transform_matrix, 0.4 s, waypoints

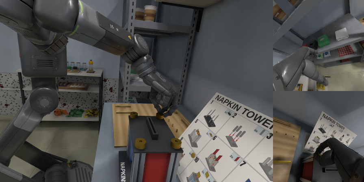R 336 -503 193, 1 1 -100, 76 -65 0, 0, tips 22 45 120, 22 52 123, 7 65 126, -10 42 56, -21 40 52. L 340 428 399, 0 0 -100, -100 0 0, 96, tips 15 12 123, 21 -106 124, 4 -106 125, -13 -107 122, -28 -104 102. Base. Camera 38 -859 399, 46 83 -30, 88 -46 9
right matrix: 0.652 0.758 0.012 0.336 0.758 -0.652 0.006 -0.503 0.012 0.005 -1.000 0.193; gripper: 0.000; thumb: 0.022 0.045 0.120; index: 0.022 0.052 0.123; middle: 0.007 0.065 0.126; ring: -0.010 0.042 0.056; little: -0.021 0.040 0.052
left matrix: 0.001 -1.000 -0.001 0.340 -1.000 -0.001 0.000 0.428 0.000 0.001 -1.000 0.399; gripper: 0.096; thumb: 0.015 0.012 0.123; index: 0.021 -0.106 0.124; middle: 0.004 -0.106 0.125; ring: -0.013 -0.107 0.122; little: -0.028 -0.104 0.102
base: 0.000 0.000 0.000

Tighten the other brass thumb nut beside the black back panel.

right matrix: 0.918 0.396 0.000 0.333 0.396 -0.918 -0.001 -0.508 0.000 0.001 -1.000 0.191; thumb: 0.018 0.058 0.114; index: 0.021 0.044 0.120; middle: 0.005 0.048 0.119; ring: -0.011 0.042 0.056; little: -0.021 0.041 0.051
left matrix: 0.001 -1.000 -0.001 0.341 -1.000 -0.001 0.001 0.426 -0.001 0.001 -1.000 0.399
base: 0.000 0.000 -0.001
